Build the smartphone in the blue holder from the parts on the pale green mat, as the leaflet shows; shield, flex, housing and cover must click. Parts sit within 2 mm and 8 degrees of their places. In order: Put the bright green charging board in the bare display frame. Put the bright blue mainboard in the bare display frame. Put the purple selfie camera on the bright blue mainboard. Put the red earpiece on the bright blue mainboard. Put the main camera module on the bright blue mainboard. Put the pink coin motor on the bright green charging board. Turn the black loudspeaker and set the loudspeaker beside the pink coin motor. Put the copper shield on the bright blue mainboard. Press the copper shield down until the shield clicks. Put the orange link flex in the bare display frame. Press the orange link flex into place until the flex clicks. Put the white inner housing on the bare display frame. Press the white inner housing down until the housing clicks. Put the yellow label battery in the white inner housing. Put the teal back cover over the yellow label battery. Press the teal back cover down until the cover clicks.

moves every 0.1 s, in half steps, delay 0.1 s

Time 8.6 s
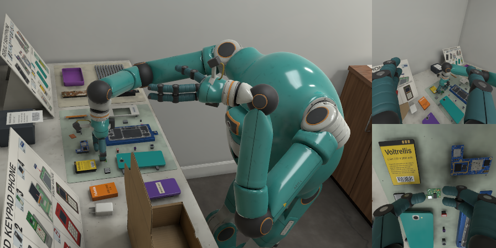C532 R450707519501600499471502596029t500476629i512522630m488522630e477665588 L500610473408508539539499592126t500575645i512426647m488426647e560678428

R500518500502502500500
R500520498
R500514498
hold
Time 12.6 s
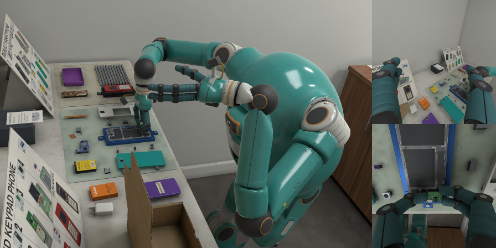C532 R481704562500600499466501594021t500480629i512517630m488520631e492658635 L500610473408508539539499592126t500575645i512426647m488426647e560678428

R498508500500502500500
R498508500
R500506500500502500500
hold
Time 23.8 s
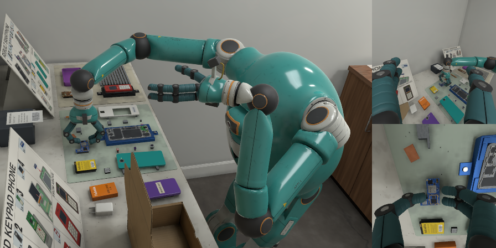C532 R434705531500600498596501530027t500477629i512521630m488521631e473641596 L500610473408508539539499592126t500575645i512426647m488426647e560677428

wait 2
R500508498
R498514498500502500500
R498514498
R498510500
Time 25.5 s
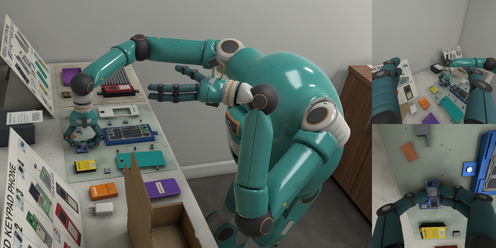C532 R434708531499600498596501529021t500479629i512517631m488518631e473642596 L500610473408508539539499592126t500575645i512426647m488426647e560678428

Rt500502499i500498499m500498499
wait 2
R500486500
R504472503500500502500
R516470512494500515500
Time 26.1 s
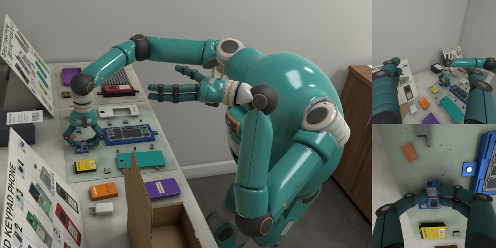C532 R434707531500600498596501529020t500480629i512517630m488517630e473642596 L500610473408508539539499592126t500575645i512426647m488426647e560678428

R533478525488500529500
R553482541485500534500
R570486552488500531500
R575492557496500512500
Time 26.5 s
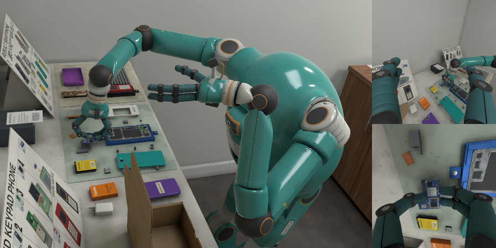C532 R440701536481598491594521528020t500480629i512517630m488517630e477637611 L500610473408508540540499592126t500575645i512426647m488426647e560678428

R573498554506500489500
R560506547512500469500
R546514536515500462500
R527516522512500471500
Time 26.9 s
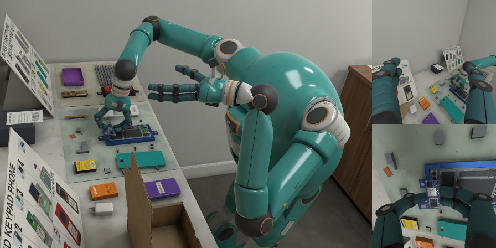C532 R455701548484598493594517528020t500480629i512517630m488517630e483633624 L500610473408507540540499592126t500575645i512426647m488426647e560678428

R513516508506500485500
R506510503503500492500
hold
hold
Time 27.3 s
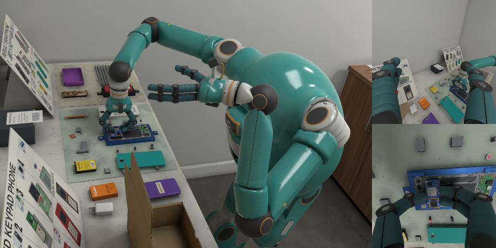C532 R460704551498600499596502528020t500480629i512517630m488517630e482634623 L500610473408508539539499592126t500575645i512426647m488426647e560678428

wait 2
R500504498500498502500
R500508498
R500508500
R500506500500500502500
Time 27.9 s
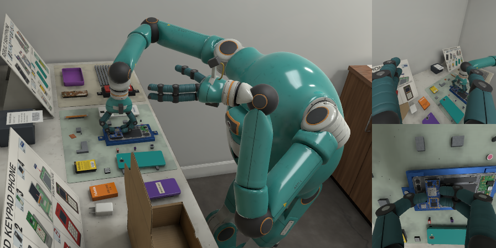C532 R460705551498600499596502529020t500480629i512517630m488517630e482635623 L500610473408508539539499592126t500575645i512426647m488426647e560678428

hold
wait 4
Rt500501500i500499500m500499500
Rt500501500i500499500m500499500
Rt500498500i500502500m500502500
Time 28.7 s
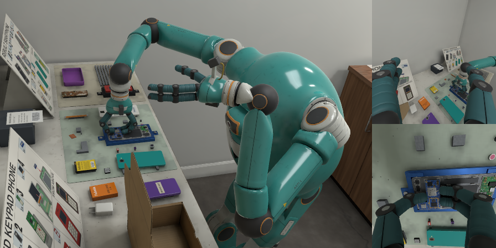C532 R460706551497600499596503529020t500480629i512517630m488517630e482635623 L500610473408508539539499592126t500575645i512426647m488426647e560678428

hold
Ri500503500m500503500
hold
R500496500t500501500
R500488500i500501500m500501500
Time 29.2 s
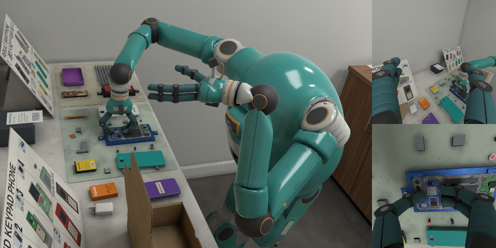C532 R460706551497600499596503529024t500478629i512519630m488519630e482635623 L500610473408508539539499592126t500575645i512426647m488426647e560678428

R500484500
R500486500
R500490500
hold
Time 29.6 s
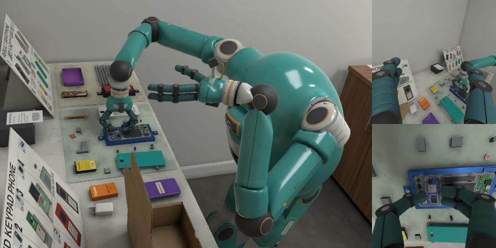C532 R460703551497600499596503529024t500479629i512520631m488520630e482634623 L500610473408508539539499592126t500575645i512426647m488426647e560678428

hold
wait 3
R500492500t500505500i500495500m500495500
R502486498499500504500
R516488484494500517500i500495500m500495500
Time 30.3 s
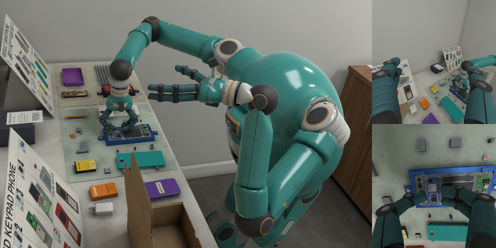C532 R460702551497600499596503529023t500480629i512519631m488519630e482633623 L500610473408508539539499592126t500575645i512426647m488426647e560678428

R533494468486500526500t500499500i500499500m500499500
R552502446485498522500t500500499i500499499m500499499
R562508430489498509500t500499500i500499500m500499500
R556514429502498486500t500501500i500498500m500498500e465522431
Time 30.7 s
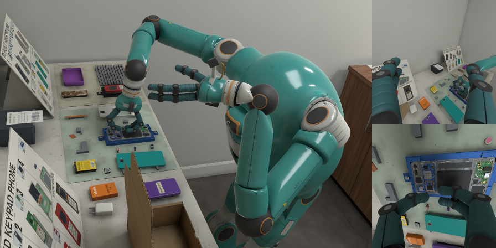C532 R466700544482598491594519529016t500483629i512515630m488515630e482633623 L500610473408508539540499592126t500575645i512426647m488426647e560678428

R544516441514498470500t500502501i500499501m500499501
R527516463514498474500t500502500i500499500m500499500
R512514484508500485500
R505508497
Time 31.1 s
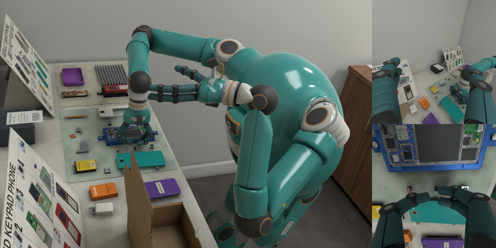C532 R477704532497600497595504531013t500484629i512514631m488514631e476638608 L500610472408508539539499592126t500575645i512426647m488426647e559677428

hold
hold
hold
hold
R500508500500500498500
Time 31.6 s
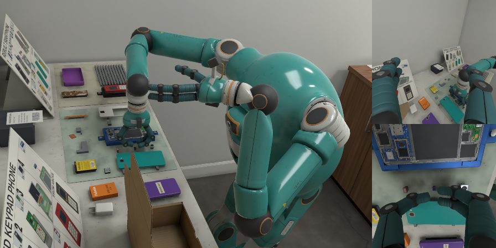C532 R477705531499600498595501530012t500485629i512514630m488514630e475639607 L500610472408508539539499592126t500575645i512426647m488426647e560677428

R502516500
R502516500
R500510500
R500506500
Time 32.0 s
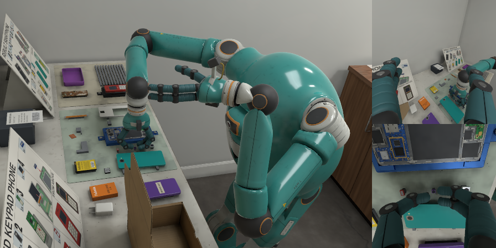C532 R477707532500600498595500530012t500485629i512514630m488514630e475640607 L500610472408508539539499592126t500575645i512426647m488426647e560678428

hold
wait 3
Rt500504500i500495500m500495500
hold
Rt500504500i500495500m500495500
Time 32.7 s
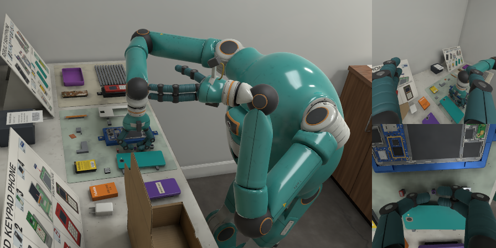C532 R477708532500600498595500530011t500485629i512513630m488513630e475641607 L500610473408508539539499592126t500575645i512426647m488426647e559678428

Rt500504500i500495500m500495500
Ri500495500m500495500
Rt500499500i500499500m500498500
Rt500501498i500498498m500500499
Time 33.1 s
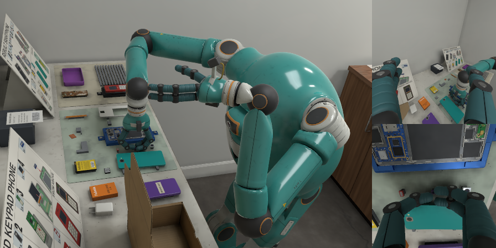C532 R477708532500600498595500530001t500489630i512508631m488507631e475641607 L500610473408508539539499592126t500575645i512426647m488426647e559678428

hold
Rt500503499i500497499m500499500
Ri500497499m500499500
hold
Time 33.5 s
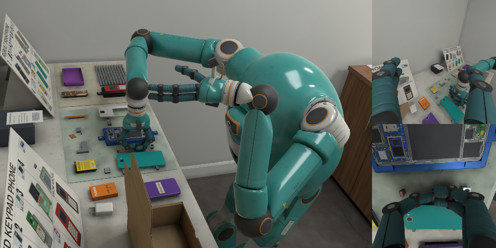C532 R477708532500600498595500530001t500489629i512508631m488506630e475641607 L500610473408508539539499592126t500575645i512426647m488426647e560678428

R500494500
R498482502500500502500
R493474509495500509500
R481476520487500520500
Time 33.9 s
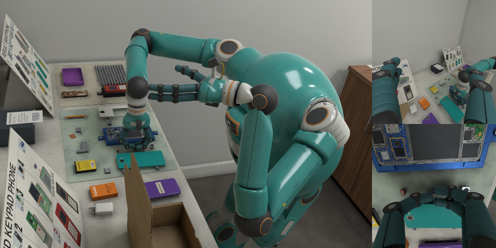C532 R477706532500600498595501530000t500490629i512508631m488505630e476640607 L500610473408508539539499592126t500575645i512426647m488426647e559678428

R465482538482502530500
R446486553483502536500
R435490562493502525500
R429494565504502503500
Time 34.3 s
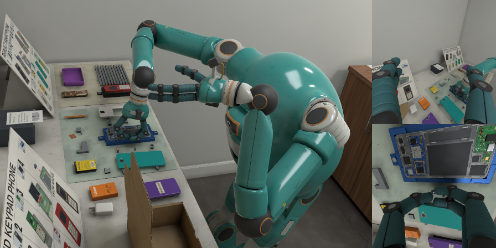C532 R469702539479597487593524528000t500490629i512508631m488505630e481635621 L500610473408508540540499592126t500575645i512426647m488426647e560678428

R427500559513502482500
R437508550517502466500e494494487
R457512533515500464500
R478512515509500477500
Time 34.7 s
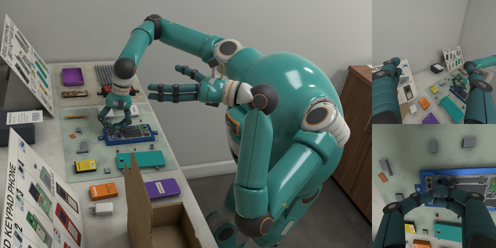C532 R454702552489599495595512528000t500490629i512508631m488505630e484632625 L500610473408508539539499592126t500575645i512426647m488426647e560678428

R493512507503500490500
R498504502
hold
hold
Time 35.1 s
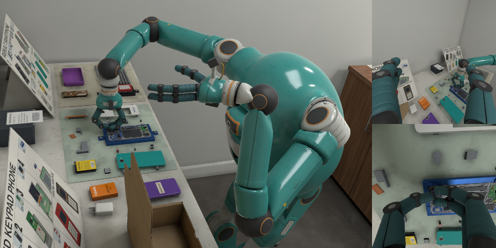C532 R452704554500600498596501528000t500490629i512508631m488505630e482634623 L500610473408508539539499592126t500575645i512426647m488426647e560678428

hold
hold
R498506498500512500500
R498510498500522500500t500501500i500496498
R498510498500516500500
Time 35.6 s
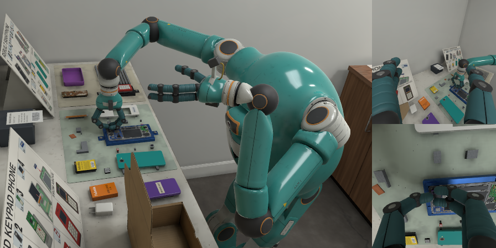C532 R451704554499600498597501525000t500490629i512508631m488505630e482634622 L500610473408508539539499592126t500575645i512426647m488426647e560678428

R500506500
hold
hold
hold
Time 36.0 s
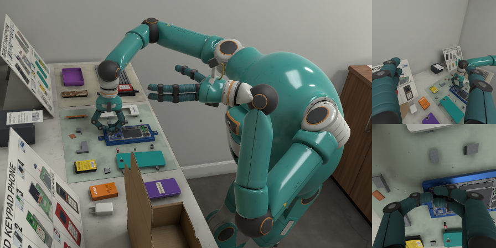C532 R451705554499600498598501518000t500489630i512508631m488505630e482635622 L500610473408508539539499592126t500575645i512426647m488426647e560678428

hold
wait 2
R502500500
hold
hold
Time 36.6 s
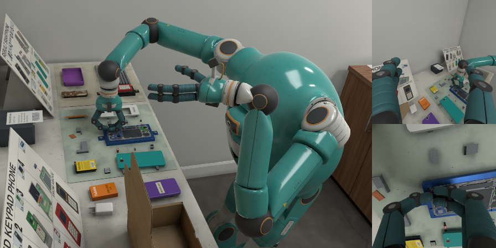C532 R451705554499600498598501518000t500489630i512508631m488505630e482635622 L500610473408508539539499592126t500575645i512426647m488426647e560678428

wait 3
Rt500501499i500498499
Rt500500499i500499500
Rt500498500i500502500m500502500
Rt500497500i500503500m500503500
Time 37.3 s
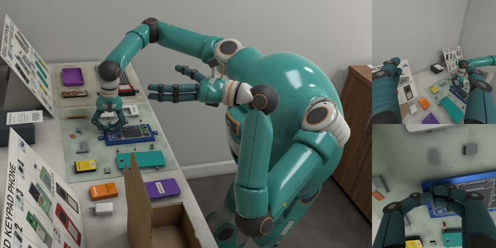C532 R451706554499600498598501518000t500489630i512508631m488505630e482635622 L500610473408508539539499592126t500575645i512426647m488426647e560678428

Rt500495500i500506500m500507500
Rt500497500i500506500m500507501
hold
Ri500502499
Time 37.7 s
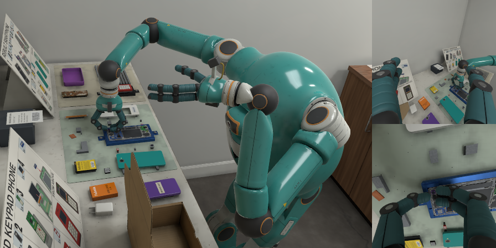C532 R451706554499600498598501518010t500485630i512512631m488511630e482635622 L500610473408508539539499592126t500575645i512426647m488426647e560678428

hold
Rm500501500
R500496500
R500488500
R500484500
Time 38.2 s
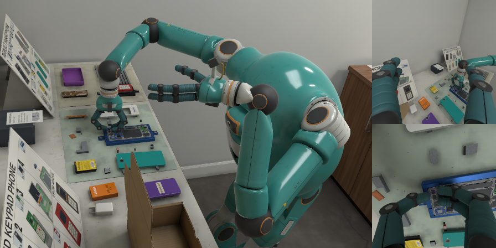C532 R451705554499600498598501518013t500484630i512514630m488514631e482635622 L500610473408508539539499592126t500575645i512426647m488426647e560678428

R500486500
R500490500
hold
hold
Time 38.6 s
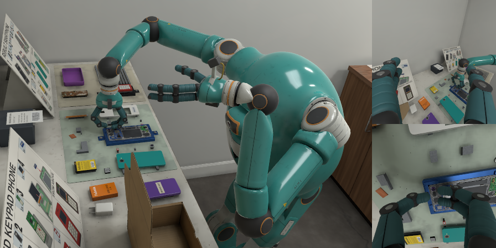C532 R452702554499600498598501518013t500484630i512514630m488514631e482633623 L500610473408508539539499592126t500575645i512426647m488426647e560678428

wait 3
R500492500
R503486496499500504500
R511488479493498519500
R522494457487494535500
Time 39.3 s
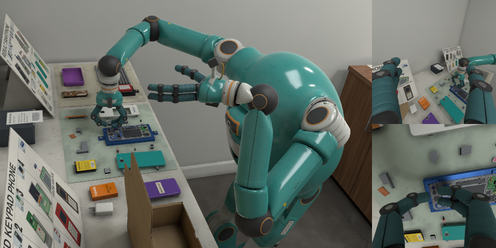C532 R452701554498600498598502518013t500484630i512514630m488514631e482633623 L500610473408508539539499592126t500575645i512426647m488426647e560678428

R536502426488490531500t500500499
R543508403492488513500
R535514404504488486500e459524412
R525516421514490468500
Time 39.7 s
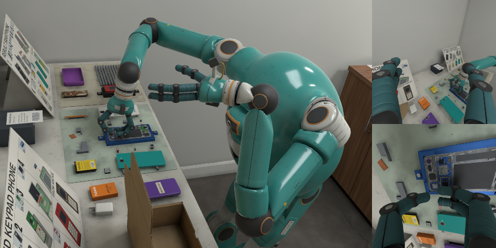C532 R458701539480597490595522524013t500485629i512514630m488514631e480635618 L500610473408508539539499592126t500575645i512426647m488426647e560678428

R517516450514494472500
R509512479510498483500
R503508496
hold
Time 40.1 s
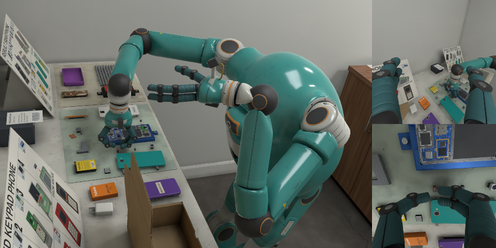C532 R463704527499600498596502529013t500484629i512514630m488514631e474639602 L500610472408508539539499592126t500575645i512426647m488426647e560677428

hold
hold
hold
R502508500500498500500
R502514500
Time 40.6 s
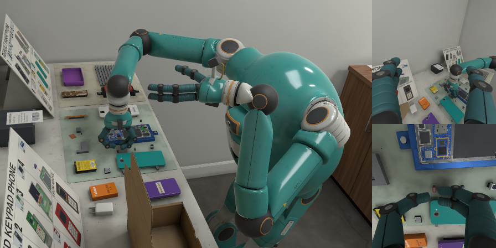C532 R463705527499600499596501529013t500484629i512514630m488514631e474639602 L500610473408508539539499592126t500575645i512426647m488426647e560678428

R500514498
R500510498
R500506500
hold
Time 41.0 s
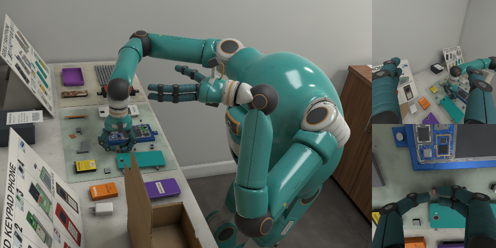C532 R463707527499600499595501530013t500485629i512514630m488514631e474641601 L500610472408508539539499592126t500575645i512426647m488426647e560678428

hold
R500500500
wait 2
Rt500505500i500495500m500495500
hold
Ri500495500m500495500
Rt500504500i500495500m500495500
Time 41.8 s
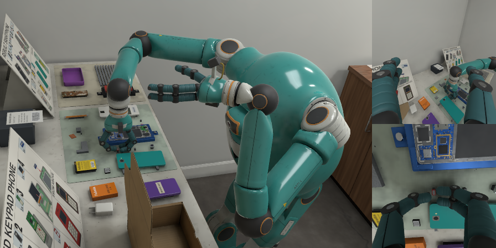C532 R463707527499600499595501530006t500488629i512511630m488511631e474641601 L500610473408508539539499592126t500575645i512426647m488426647e560678428

Ri500495500m500495500
Rt500503500i500495500m500496500
Rt500500499i500499499m500500499
Ri500499498m500501499
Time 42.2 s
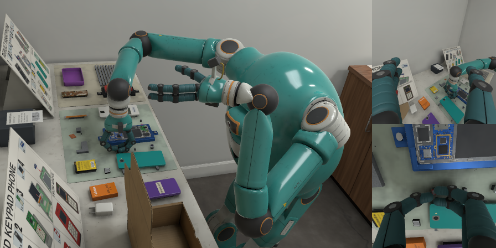C532 R463707527499600499595501530000t500490630i512508632m488506631e474641601 L500610473408508539539499592126t500575645i512426647m488426647e560678428

Rt500503498i500496497m500499499
Ri500497499
hold
R500494500i500496498
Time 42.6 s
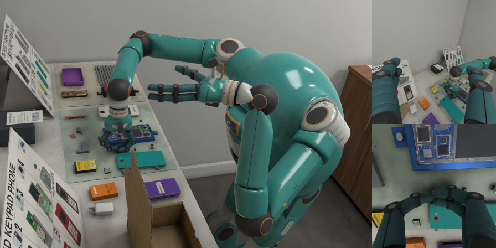C532 R463707527499600499595501530000t500490629i512508631m488505630e474641601 L500610473408508539539499592126t500575645i512426647m488426647e560678428

R500484500498500500500t500502499
R496476512493502509500
R489478533487504524500
R480484558486504528500
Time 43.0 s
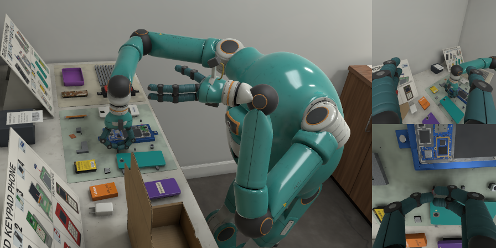C532 R463704528497600496596504529000t500491629i512509632m488504630e475639604 L500610472408508539539499592126t500575645i512426647m488426647e560678428

R469488581491506521500
R462494586500508500500
R462504576511508477500
R471508553514506470500
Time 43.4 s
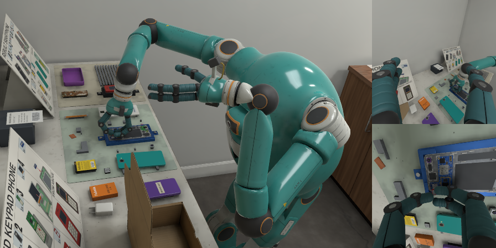C532 R456702543483598491595518524000t500491629i512509632m488504630e481634621 L500610473408508540540499592126t500575645i512426647m488426647e560678428

R486510526509502477500
R497508510504500488500
hold
R500502500
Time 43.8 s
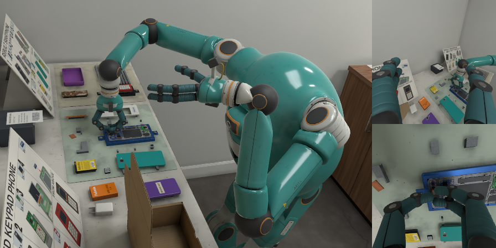C532 R452703551500600498597501523000t500491629i512509632m488504630e481635621 L500610472408508539539499592126t500575645i512426647m488426647e560678428

hold
hold
hold
R498504500500504500500
R498510498502508500500
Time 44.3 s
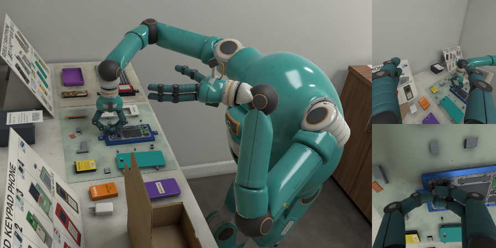C532 R452704551500600498598501522000t500491629i512509632m488504630e481635620 L500610473408508539539499592126t500575645i512426647m488426647e560678428

R498512498
R498508500500502500500
hold
R500502502
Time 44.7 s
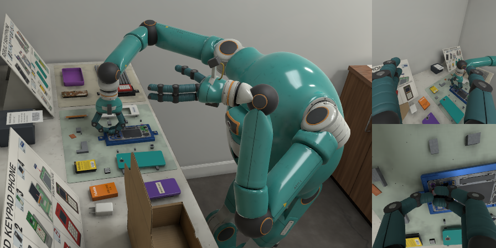C532 R452706551500600499598500519000t500491629i512509632m488504630e480636620 L500610472408508539539499592126t500575645i512426647m488426647e560678428

hold
hold
hold
hold
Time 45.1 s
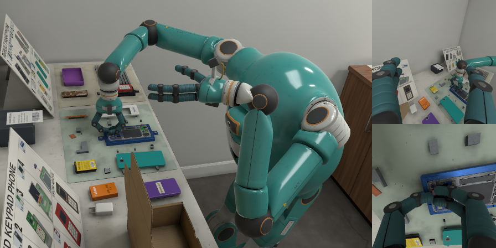C532 R452706551500600499598500519000t500490630i512508631m488504630e481636620 L500610472408508539539499592126t500575645i512426647m488426647e560678428

R500500502
hold
hold
hold
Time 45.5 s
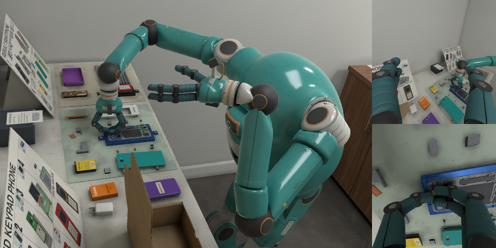C532 R452706551500600499598500519000t500490630i512508631m488504630e481636620 L500610472408508539539499592126t500575645i512426647m488426647e560678428

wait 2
Rt500501500i500498499
Rt500500501i500499500
Rt500498500i500502500m500502500
Rt500497500i500503500m500503500
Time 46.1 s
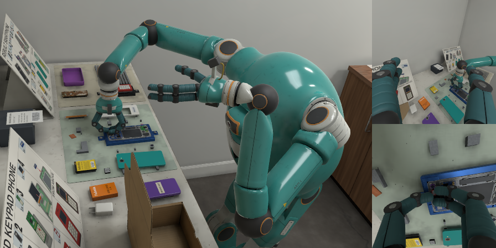C532 R452706551500600499598500519000t500490630i512508631m488504630e481636620 L500610473408508539539499592126t500575645i512426647m488426647e560678428

Rt500495500i500505500m500505500
Ri500505500m500507501
Rt500497500i500505500m500506501
Rm500505501
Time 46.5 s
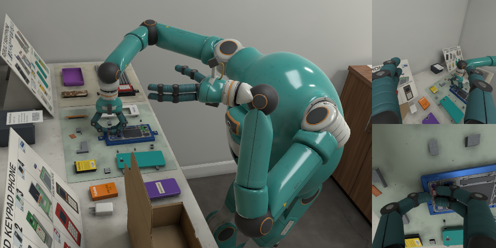C532 R452706551500600499598500519009t500486630i512513631m488510630e481636620 L500610473408508539539499592126t500575645i512426647m488426647e560678428

Ri500503500
hold
R500496500
R500488500
